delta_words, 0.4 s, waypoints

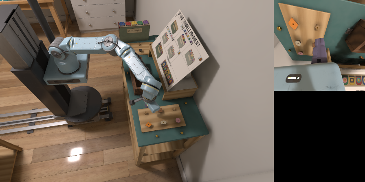R 86 771 414, -1 100 0, -53 -1 85, 0. Base. Camera 1670, 3 83 55, 100 -4 0

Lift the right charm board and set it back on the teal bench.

R left 10 down 63 away 1 ccw 18 open 28
